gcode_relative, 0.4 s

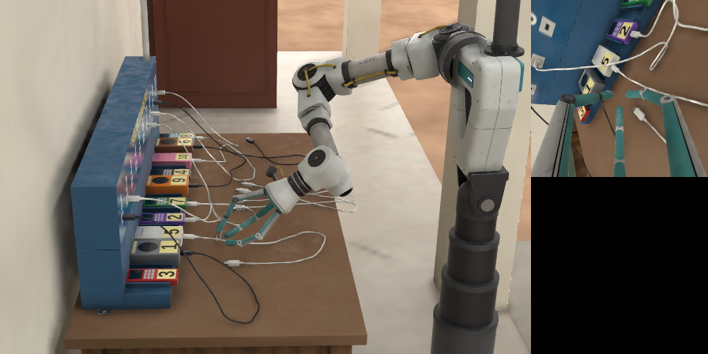R 611 -15 74, 80 -2 -60, -60 2 -80, 28, tips 0 -20 200, 18 10 200, -18 10 199. Base. Camera 664 1859 1052, -7 -91 -40, -100 8 0

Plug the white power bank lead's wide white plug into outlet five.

G91 G1 X-4.4 Y0.8 Z-12.4 A0.0 B0.0 C0.0 S28.1
